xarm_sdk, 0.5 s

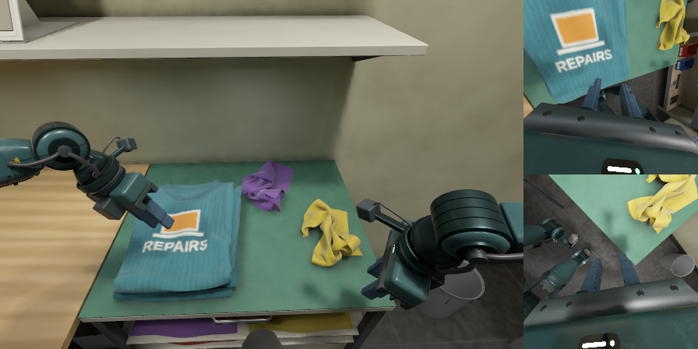R 334 -191 970, 19 16 -97, 86 -50 8, 32. L 440 200 1002, 9 -42 -91, -35 -86 36, 33. Base. Head 0 40. Camera 115 0 1394, 77 0 -64, 0 -100 0
right.set_servo_cartesian([334.4, -191.3, 970.0, 175.0, -13.6, 61.3])
right.set_gripper_position(245)
left.set_servo_cartesian([440.3, 200.3, 1001.6, 158.1, -12.6, -16.9])
left.set_gripper_position(255)
base.move(0.0, 0.0, 0.0)
head.move(0.0, 40.0)

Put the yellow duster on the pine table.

right.set_servo_cartesian([334.3, -191.1, 970.1, 175.0, -13.6, 61.3])
left.set_servo_cartesian([440.2, 200.5, 1001.7, 158.1, -12.6, -16.9])
base.move(12.4, -27.0, 0.2)
head.move(0.0, 39.9)
